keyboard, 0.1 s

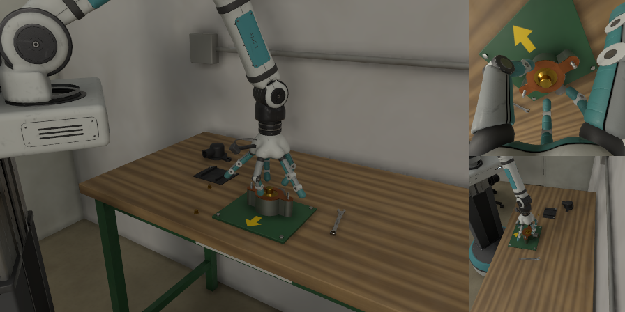R 91 460 947, 1 100 1, 55 -1 83, 75, tips 0 -46 147, 113 -37 129, 26 37 146, -27 37 147, -113 -37 129. Base. Camera 546, 0 37 93, 100 1 0

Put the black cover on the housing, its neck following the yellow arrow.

> a5 r6 w15 q1
